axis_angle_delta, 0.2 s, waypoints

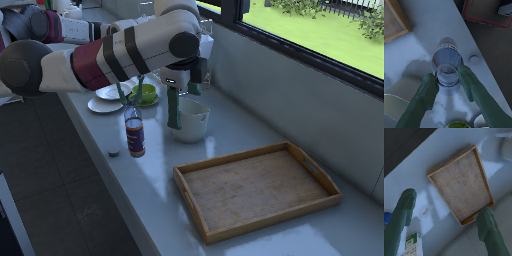R 562 40 453, -2 30 -96, 15 95 29, 85. L 304 325 281, 1 -1 -100, -89 -46 0, 29. Camera 727 -534 794, -21 81 -55, 97 26 1

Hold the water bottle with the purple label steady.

right position: 1.3 1.3 -4.6; rotation: 0.82 0.22 -0.53 14.1
left position: 2.6 -2.8 1.3; rotation: -0.61 -0.30 0.73 7.5; gripper: 0.0
